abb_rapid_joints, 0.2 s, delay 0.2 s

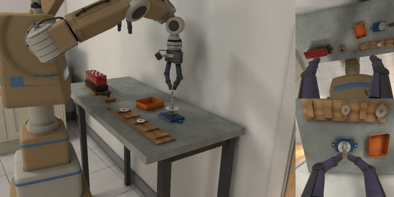R joints 120 5 -131 58 -73 43 44, 502 -207 143, -1 0 -100, -12 99 0, 13, tips 0 -14 146, 0 15 147. L joints 156 -14 -143 65 -50 83 -101, 401 82 345, 0 0 -100, 0 -100 0, 126, tips 0 75 146, 0 -74 147. Torso joints 444. Base. Camera -38 -1162 437, 39 87 -31, 91 -41 1
T_ROB_R: MoveAbsJ [119.9,4.6,-130.5,58.4,-72.6,43.2,43.5], vmax, fine, tool0;
T_ROB_R: g_MoveTo 12.7;
T_ROB_R: Set_thumb [0.0,-14.0,145.8];
T_ROB_R: Set_index [0.0,15.3,146.9];
T_ROB_L: MoveAbsJ [156.1,-14.2,-143.3,65.2,-49.9,83.5,-101.0], vmax, fine, tool0;
T_ROB_L: g_MoveTo 126.1;
T_ROB_L: Set_thumb [0.0,74.5,146.0];
T_ROB_L: Set_index [0.0,-74.1,146.5];
Set_torso [443.9];
Set_base [0.0,0.0,0.0];

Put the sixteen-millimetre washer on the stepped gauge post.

T_ROB_R: MoveAbsJ [114.1,6.9,-127.6,61.4,-69.1,35.4,47.1], vmax, fine, tool0;
T_ROB_R: g_MoveTo 0.0;
T_ROB_R: Set_thumb [0.0,-6.7,142.7];
T_ROB_R: Set_index [0.0,3.5,142.6];
Set_base [0.1,0.0,0.0];
